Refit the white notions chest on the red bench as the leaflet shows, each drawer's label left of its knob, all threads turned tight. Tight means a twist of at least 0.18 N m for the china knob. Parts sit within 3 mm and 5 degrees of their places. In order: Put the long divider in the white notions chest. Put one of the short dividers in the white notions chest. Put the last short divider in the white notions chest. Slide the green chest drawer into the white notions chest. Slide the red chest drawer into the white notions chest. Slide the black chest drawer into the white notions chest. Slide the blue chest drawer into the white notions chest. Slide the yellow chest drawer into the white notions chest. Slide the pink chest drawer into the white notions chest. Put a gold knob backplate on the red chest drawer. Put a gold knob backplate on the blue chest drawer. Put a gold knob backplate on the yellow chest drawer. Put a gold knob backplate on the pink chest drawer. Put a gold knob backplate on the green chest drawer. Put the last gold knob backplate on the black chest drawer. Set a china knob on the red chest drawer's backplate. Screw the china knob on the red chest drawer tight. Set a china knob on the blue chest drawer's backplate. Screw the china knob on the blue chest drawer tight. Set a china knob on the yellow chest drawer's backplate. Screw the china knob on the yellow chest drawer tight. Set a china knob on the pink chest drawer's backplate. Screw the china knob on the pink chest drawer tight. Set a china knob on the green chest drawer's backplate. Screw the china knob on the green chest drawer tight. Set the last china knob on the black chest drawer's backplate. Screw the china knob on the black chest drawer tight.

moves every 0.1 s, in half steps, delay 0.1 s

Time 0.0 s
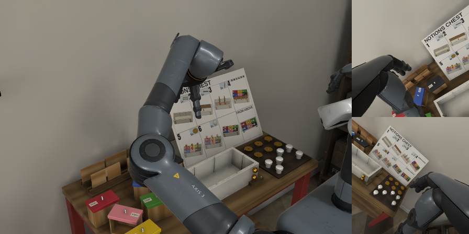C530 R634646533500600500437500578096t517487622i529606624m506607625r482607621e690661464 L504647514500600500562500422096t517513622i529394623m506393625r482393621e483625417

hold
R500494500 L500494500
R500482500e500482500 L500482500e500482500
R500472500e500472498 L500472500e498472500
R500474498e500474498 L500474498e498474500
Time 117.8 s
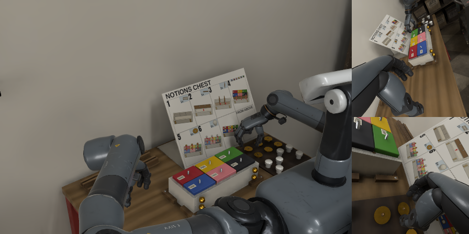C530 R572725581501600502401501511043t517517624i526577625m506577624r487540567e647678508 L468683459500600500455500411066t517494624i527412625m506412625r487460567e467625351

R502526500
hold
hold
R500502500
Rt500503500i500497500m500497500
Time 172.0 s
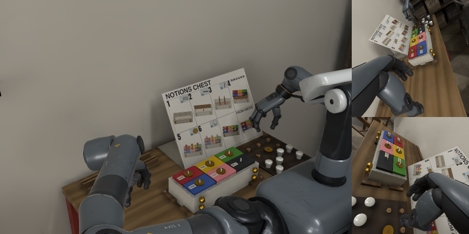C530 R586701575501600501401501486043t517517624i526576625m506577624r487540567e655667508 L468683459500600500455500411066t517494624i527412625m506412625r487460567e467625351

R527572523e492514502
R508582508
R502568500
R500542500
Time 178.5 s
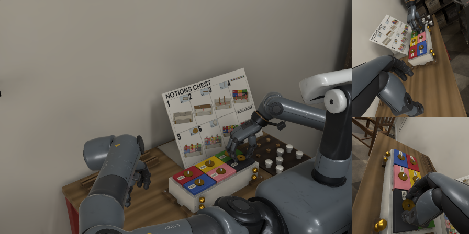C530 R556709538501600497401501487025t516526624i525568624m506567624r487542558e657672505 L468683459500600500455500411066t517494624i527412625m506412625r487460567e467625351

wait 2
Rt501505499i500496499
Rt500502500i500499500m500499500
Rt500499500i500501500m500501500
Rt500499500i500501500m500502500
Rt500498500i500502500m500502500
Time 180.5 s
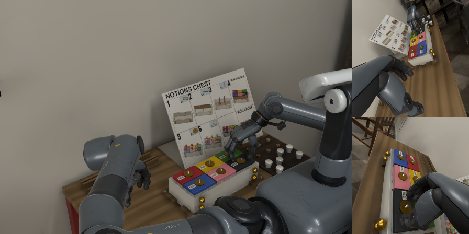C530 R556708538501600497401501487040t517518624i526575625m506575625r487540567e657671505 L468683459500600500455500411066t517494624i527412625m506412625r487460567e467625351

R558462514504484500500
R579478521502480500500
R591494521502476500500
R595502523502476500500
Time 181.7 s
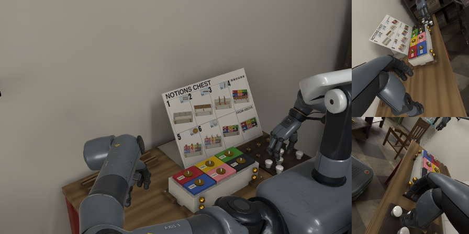C530 R595714546501600502412502453040t517518624i526575625m506575625r487540567e672666494 L468683459500600500455500411066t517494624i527412625m506412625r487460567e467625351

hold
hold
hold
R500522498
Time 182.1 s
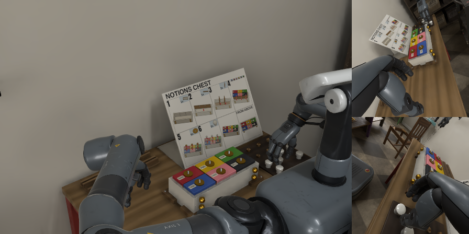C530 R595717546501600502411502454040t517518624i526575625m506575625r487540567e672667494 L468683459500600500455500411066t517494624i527412625m506412625r487460567e467625351

R500542498
R500546498
R500538500
R500524498
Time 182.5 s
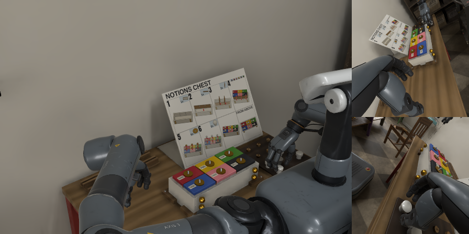C530 R595726546502600501412502453040t517518624i526575625m506575625r487540567e671670493 L468683459500600500455500411066t517494624i527412625m506412625r487460567e467625351

hold
hold
hold
Rt500503500i500497500m500497500
Rt500505500i500495500m500495500
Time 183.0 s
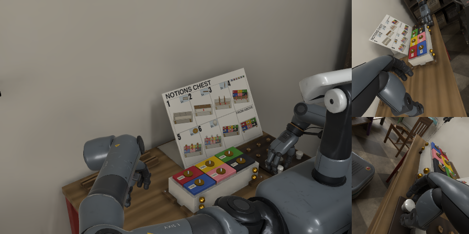C530 R595727546502600502412502453040t517518624i526575625m506575625r487540567e671672493 L468683459500600500455500411066t517494624i527412625m506412625r487460567e467625351

Rt500505500m500495500
Rt500505500i500495500m500495500
Rt500504500i500495500m500495500
Rt500504500i500495500m500495500
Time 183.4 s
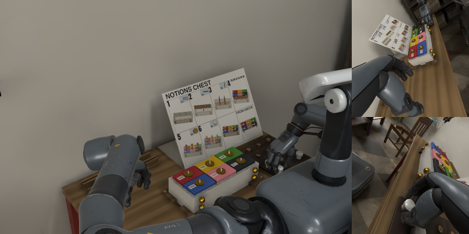C530 R595727546502600502412502453030t517523624i526569625m506569625r487540567e671672493 L468683459500600500455500411066t517494624i527412625m506412625r487460567e467625351

Rt500505500i500495500m500495500
Ri500495500m500495500
Rt500502499i500499499m500499499
Rt500506498i500498499m500498499r500500498
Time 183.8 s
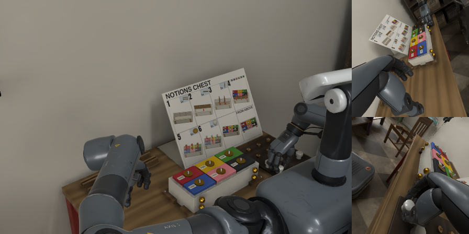C530 R595727546502600502412502453022t517526624i525564625m506564625r487540567e671671493 L468683459500600500455500411066t517494624i527412625m506412625r487460567e467625351

Rt501509498i500497499r500500497
Rm500497499
Ri500496499m500496498r500500497
Ri500495499r500500497
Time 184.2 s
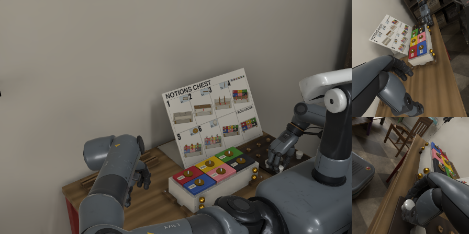C530 R595727546502600502412502453021t517528623i525565625m506565625r487540564e671672493 L468683459500600500455500411066t517494624i527412625m506412625r487460567e467625351

hold
R500496500m500496499r500500497
R500474500
R500448500
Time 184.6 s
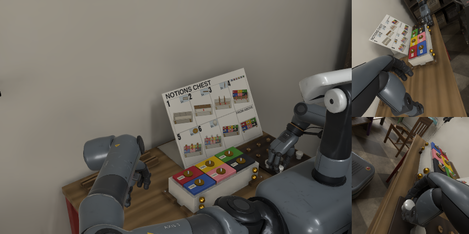C530 R595727546502600502412502453021t517527624i525564625m506564624r487541561e671671493 L468683459500600500455500411066t517494624i527412625m506412625r487460567e467625351

R500428500r500501498
R500416500
R502412500e504458508
R498414498498498498500r500501498
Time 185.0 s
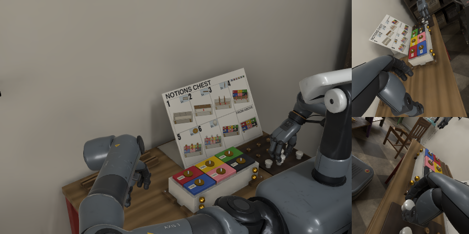C530 R595712546501600502411502454021t517527624i525564625m506564625r487541558e672666494 L468683459500600500455500411066t517494624i527412625m506412625r487460567e467625351

R474424491498490498500
R448440484500482500500
R421468475500474500500
R403490469500468500500
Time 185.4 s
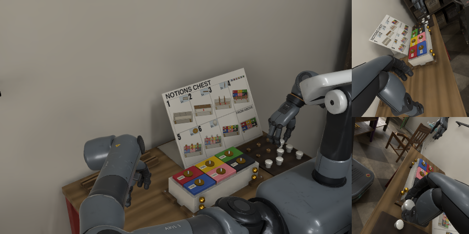C530 R589696544502600502415502448021t517527624i525564625m506564625r486542556e669661498 L469683459500600500455500411066t517494624i527412625m506412625r487460567e467625351

R397498467500466502500
R397500467500466502500
R399500467500466500500
R401498467500466500500
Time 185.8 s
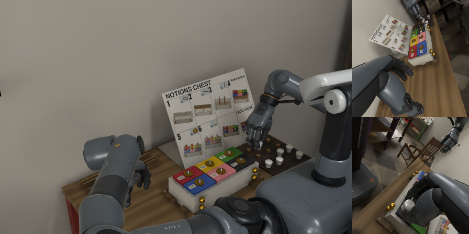C530 R567695538501600501431502428021t517527624i525564625m506564625r486542556e651668510 L468683459500600500455500411066t517494624i527412625m506412625r487460567e467625351

R399498467500466502500
R397500467500466502500
R399500467500466502500
R399498467500466502500e390488509
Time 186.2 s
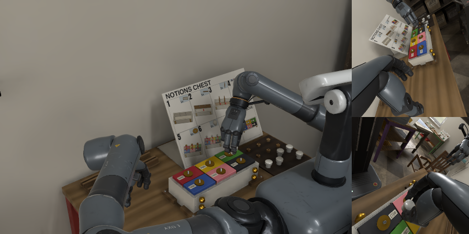C530 R544695531501600501452502412021t517527624i525564625m506564625r486542556e628671517 L468683459500600500455500411066t517494624i527412625m506412625r487460567e467625351

R399500465502466500500e392468505
R399502465502468500500e390462497
R403508469500468502500e390470485
R413518471500470502500
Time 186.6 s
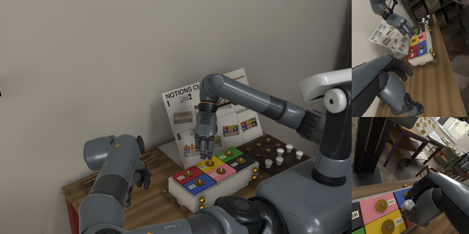C530 R522695524502600502476502403021t517527624i525564625m506564625r486542556e603666518 L468683459500600500455500411066t517494624i527412625m506412625r487460567e467625351

R443534480500482502500
R476542491500492502500
R496528500
hold
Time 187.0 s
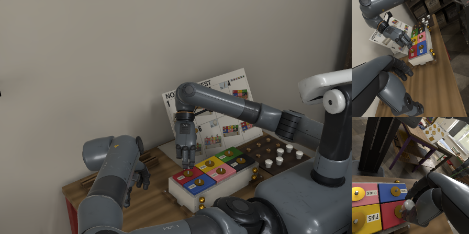C530 R508702520501600501491501400021t517527624i525564625m506564625r486542556e587665514 L468683459500600500455500411066t517494624i527412625m506412625r487460567e467625351

R500500500
hold
hold
hold
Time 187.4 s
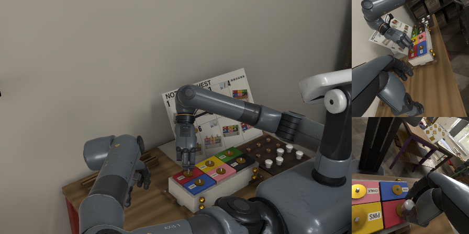C530 R508703520500600502491502400021t517527624i525564625m506564625r486542556e587665514 L468683459500600500455500411066t517494624i527412625m506412625r487460567e467625351

R500502500
R500504498498500500500
R500504498
R500504500
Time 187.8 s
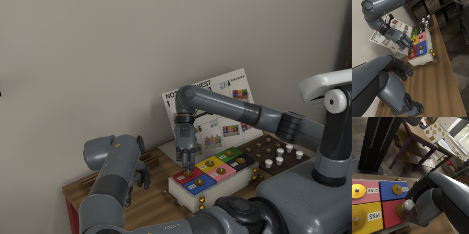C530 R508703520500600501491501400021t517527624i525564625m506564625r486542556e587666514 L468683459500600500455500411066t517494624i527412625m506412625r487460567e467625351

R500506500
R500508500
R500508502
R502508500
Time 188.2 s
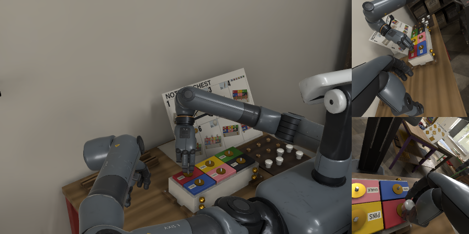C530 R508705520500600501491501400021t517527624i525564625m506564625r486542556e587666513 L468683459500600500455500411066t517494624i527412625m506412625r487460567e467625351

R502506500
R500506500
hold
hold
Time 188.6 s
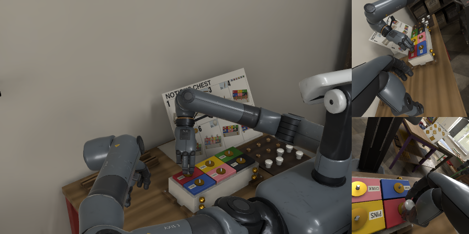C530 R508706520500600501491501400021t517527624i525564625m506564624r486542556e587667513 L468683459500600500455500411066t517494624i527412625m506412625r487460567e467625351

R502502500500528500500
R502502500502560500500
R502502500502582500500
R502502502500598500500
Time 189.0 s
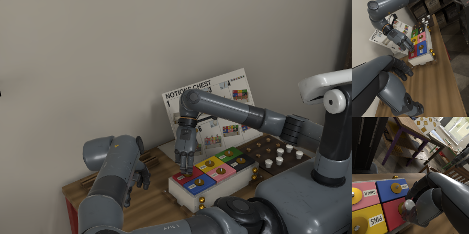C530 R508706520501600502470502405020t517527624i525564625m506564624r486542556e593670515 L468683459500600500455500411066t517494624i527412625m506412625r487460567e467625351

R502502502500604500500e594522511
R502502500500606500500
R502502500498606502500
R500502498498606502500
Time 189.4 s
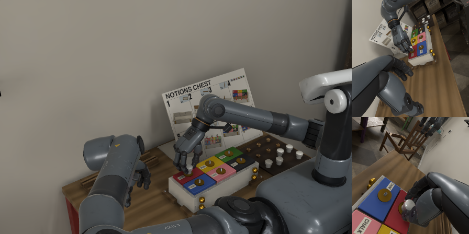C530 R508707520502600503413503452020t516527624i525564625m506564625r486542556e612675517 L468683459500600500455500411066t517494624i527412625m506412625r487460567e467625351

R500502498500606500500e526528489
R500502498500606500500
R498502500500606502500
R498502500502604500500
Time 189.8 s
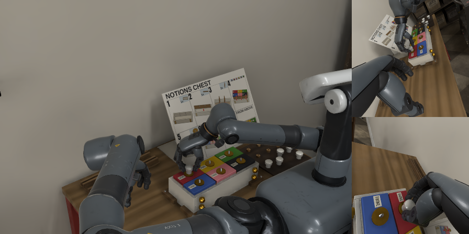C530 R508707520502600501404501528021t516527624i525564625m506564625r486542556e618680515 L468683459500600500455500411066t517494624i527412625m506412625r487460567e467625351

R498502500502606500500
R498502500500606500500
R498502500500606500500
R498502496500602498500e413488481
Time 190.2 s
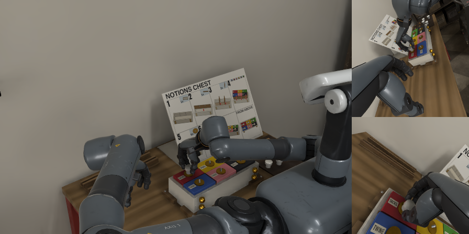C530 R508707520501600501453499588020t516527624i525564625m506564624r486542556e605686511 L468683459500600500455500411066t517494624i527412625m506412625r487460567e467625351

R496504492500586498500e433412522
R498504496502570498500e451366540
R502504500502564498500e455368527
R502504500500548500500e464416507 L498500498
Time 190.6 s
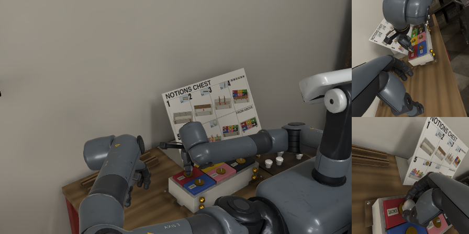C530 R508706520500600502516498599020t516528623i525564625m506565625r486542556e591671513 L469683459500600500455500411066t517494624i527412625m506412625r487460567e467625351

R500504500498522500500
hold
R502504500 L502500502
Rt503507499r500501500
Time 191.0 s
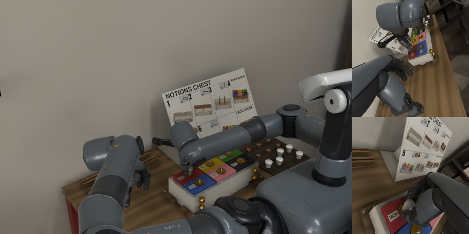C530 R508706520500600502537498593020t516528624i525564625m506565625r486542556e586660514 L468683459500600500455500411066t517494624i527412625m506412625r487460567e467625351

R500502498500496498500t501503499i500498499m500498499e502492502
R500502498500490498500t499500500i500501500m500501500r500499500e508480506
R500500500500470500500t499499500r500499500e522460515
R502498500500444500500t499498500i500501500m500502500e539438523
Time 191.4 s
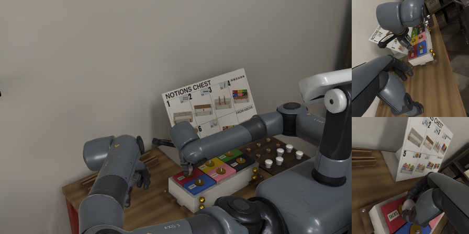C530 R508706520501600502534498594022t517527624i525565625m506565624r486543556e587658515 L468683459500600500455500411066t517494624i527412625m506412625r487460567e467625351

R502498500500422500500t500498500i500502500m500503500
R502496500498408500500t500497500i500503500m500504500
R502496500498402500500
R502498502500398502500t500499500i500502500r500500502
